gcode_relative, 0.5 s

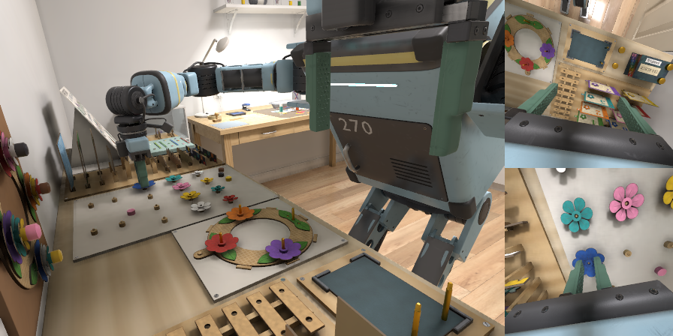R 560 -365 24, 0 0 -100, 7 100 0, 20. L 489 263 240, 0 0 -100, 0 100 0, 110. Base. Camera 713 424 298, -50 -80 -33, -83 55 -7

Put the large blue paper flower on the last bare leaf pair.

T1 G91 G1 X-0.1 Y0.2 Z-0.1 A0.0 B0.0 C0.0 S10.9
